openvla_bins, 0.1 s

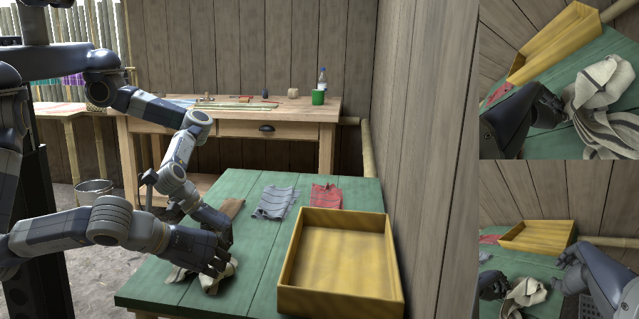R -62 191 841, 20 46 86, 96 6 -26, 24, tips 15 27 124, 21 66 125, 4 66 125, -13 67 122, -28 69 109. L -57 247 1084, 4 95 30, -100 2 6, 0, tips 16 -38 125, 22 -52 126, 4 -51 126, -12 -47 122, -28 -49 110. Base. Camera 580, -2 -95 -30

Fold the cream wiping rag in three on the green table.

128 128 128 128 128 128 63 128 128 128 128 128 128 128 128 128 128 128 128 128 128 128 128 127 128 128 128 128 0 128 128 128 128 128 128 128 128 128 128 128 128 128 128 128 128 128 128
